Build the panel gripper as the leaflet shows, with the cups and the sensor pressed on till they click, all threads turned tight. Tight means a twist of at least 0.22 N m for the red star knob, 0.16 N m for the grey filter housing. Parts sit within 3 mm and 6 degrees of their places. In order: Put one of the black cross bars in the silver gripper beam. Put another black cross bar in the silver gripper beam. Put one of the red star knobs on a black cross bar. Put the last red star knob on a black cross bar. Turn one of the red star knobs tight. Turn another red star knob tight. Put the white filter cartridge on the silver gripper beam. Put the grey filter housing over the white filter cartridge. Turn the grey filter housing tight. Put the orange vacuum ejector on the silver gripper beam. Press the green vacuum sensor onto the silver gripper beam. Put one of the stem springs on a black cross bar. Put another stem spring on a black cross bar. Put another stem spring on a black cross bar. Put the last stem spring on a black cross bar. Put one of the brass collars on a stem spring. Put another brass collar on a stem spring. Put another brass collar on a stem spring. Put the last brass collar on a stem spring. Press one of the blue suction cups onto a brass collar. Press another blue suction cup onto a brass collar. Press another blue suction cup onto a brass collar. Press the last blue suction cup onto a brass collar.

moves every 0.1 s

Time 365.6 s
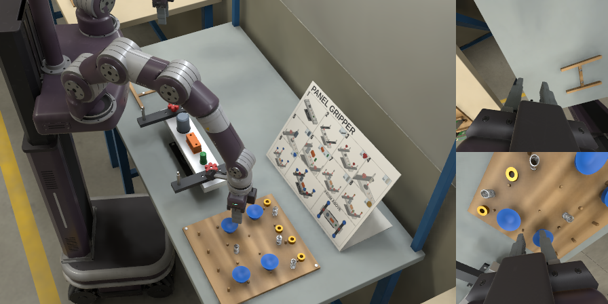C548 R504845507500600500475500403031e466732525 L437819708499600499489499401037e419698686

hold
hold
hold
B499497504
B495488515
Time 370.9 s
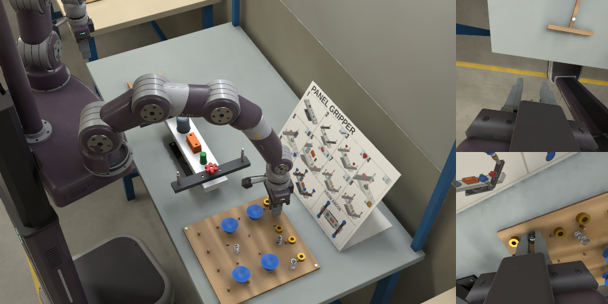C548 R531854518501600500527500404015e491739515 L373819659500600499540499408037e369698630

R499486501
R496480510
R492477521
R488479534500499500500
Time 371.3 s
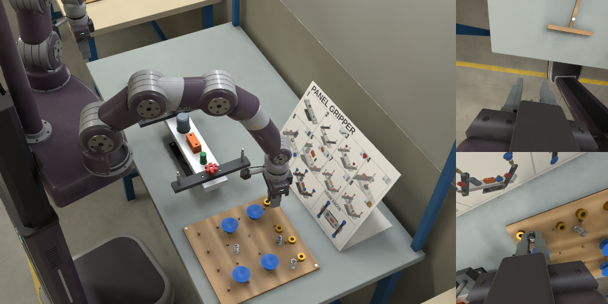C548 R531848521501600500527500404015e489732518 L373819658500600499540499408037e369698630

R485482544501498500500
R484484548501498500500
R483486548501498501500
R482486548
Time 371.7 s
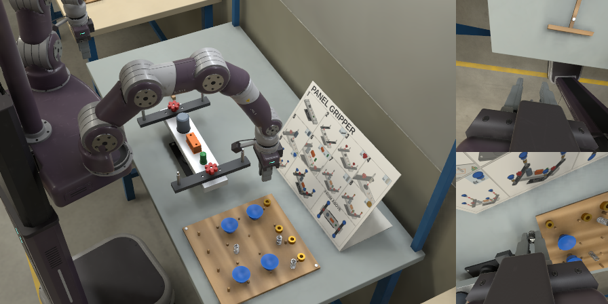C548 R524840542501600500530500404015e484725530 L373819659500600499540499408037e369698630

R481486548501498501500
R479486547
R478485547501498500500
R477485546
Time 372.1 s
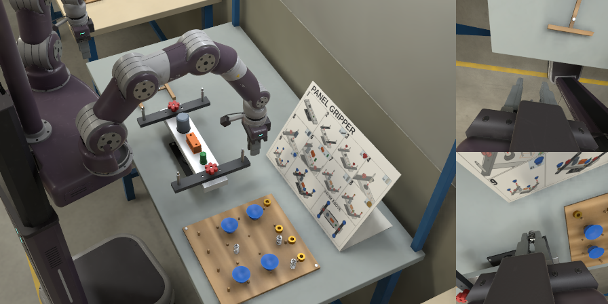C548 R515834563501600500532500405015e476721542 L373819659500600499540499408037e369698630

R476485546500498501500
R475486545
R473486544501499500500
R472485543501498500500
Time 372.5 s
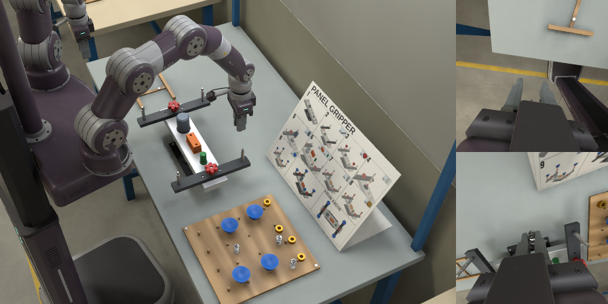C548 R506828581501600500534500406015e468718552 L373819659500600499540499408037e369698630

R471485542
R470485541501498501500
R469486540
R468486540501498500500
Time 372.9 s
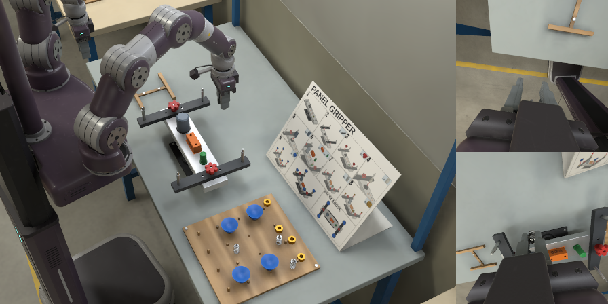C548 R491821601501600500536500407015e459717560 L373819659500600499540499408037e369698630

R467487539
R469488537500499501500
R472491532500499501500
R481498522
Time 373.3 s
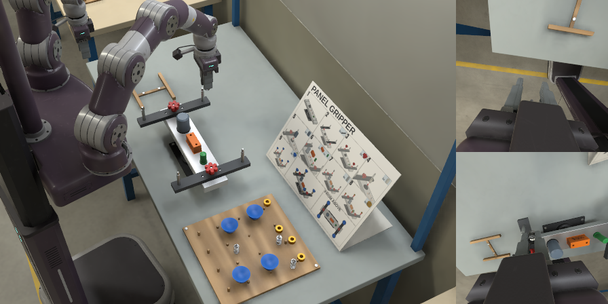C548 R478817618500600500538500408015e451718568 L373819659500600499540499408037e369698630

R489503512501499500500
R495503505
hold
R500499498
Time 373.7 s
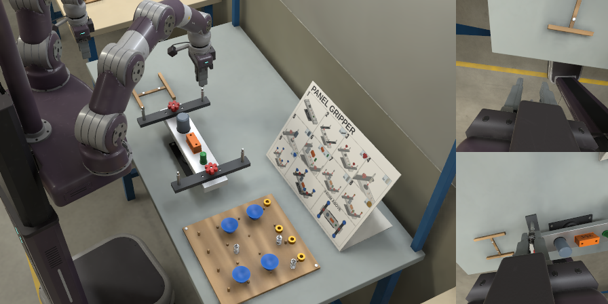C548 R475818621500600500539500408015e449720570 L373819659500600499540499408037e369698630

hold
hold
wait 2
R501499498
hold
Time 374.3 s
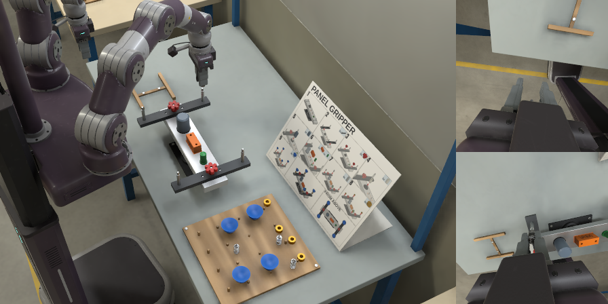C548 R475818621500600501539500408015e449720570 L373819659500600499540499408037e369698630

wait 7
R500500498
R499502498
R499504498
R499505499
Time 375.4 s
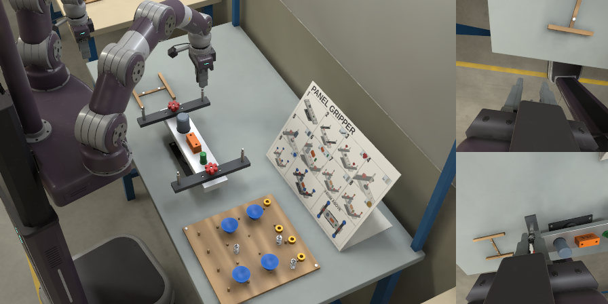C548 R475819621500600500539500408015e449720570 L373819659500600499540499408037e369698630

R500504499
R500504499
R500504499
R500504499
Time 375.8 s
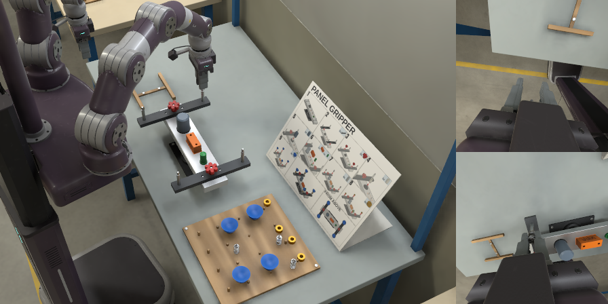C548 R475821621500600500539500408015e450722571 L373819659500600499540499408037e369698630

R500504498
R500505498
R499505498
R499504499
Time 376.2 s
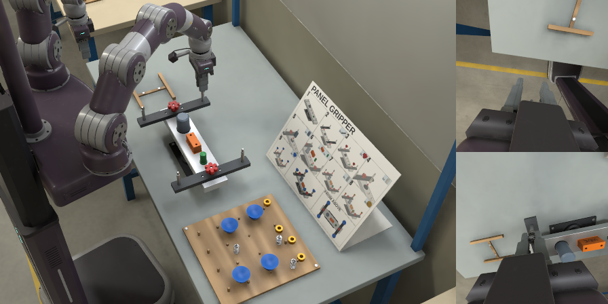C548 R475823621500600500539500408015e450723571 L373819659500600499540499408037e369698630

R500503499
hold
hold
hold
